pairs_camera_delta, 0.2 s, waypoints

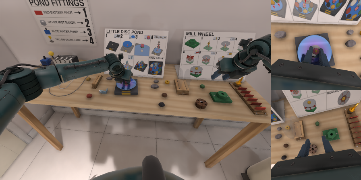R 390 -61 539, 5 32 95, 100 6 -7, 40. L -55 -53 689, 21 30 93, 93 25 -29, 22. Base. Camera 466, 0 -75 -66

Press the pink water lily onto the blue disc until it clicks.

R: position x=-20 y=+22 z=-26 rotation rx=-0.1 ry=+0.2 rz=+0.3 | L: position x=+0 y=+0 z=+0 rotation rx=+0.0 ry=-0.5 rz=+0.3 grip=+8
